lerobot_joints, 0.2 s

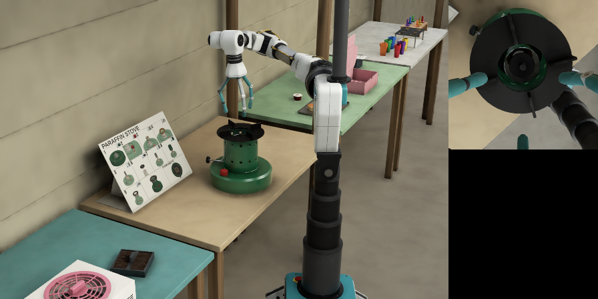R joints 102 57 -81 118 -70 104 75, 354 -183 331, -10 4 -99, -98 18 11, 102, tips 0 -58 199, 50 29 200, -50 28 200. Torso joints 388. Base. Camera 224 2325 1288, 7 -91 -41, -100 -7 -1
{"j1.pos": 102.4, "j2.pos": 57.5, "j3.pos": -81.2, "j4.pos": 118.3, "j5.pos": -69.7, "j6.pos": 103.9, "j7.pos": 74.8, "grip.pos": 59, "thumb_x.pos": 0.0, "thumb_y.pos": -57.9, "thumb_z.pos": 199.4, "index_x.pos": 50.0, "index_y.pos": 28.6, "index_z.pos": 199.7, "middle_x.pos": -49.8, "middle_y.pos": 28.2, "middle_z.pos": 199.9, "t1.pos": 387.7, "forward.pos": 0.0, "left.pos": 0.0, "turn_left.pos": 0.0}

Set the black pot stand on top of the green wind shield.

{"done": true}
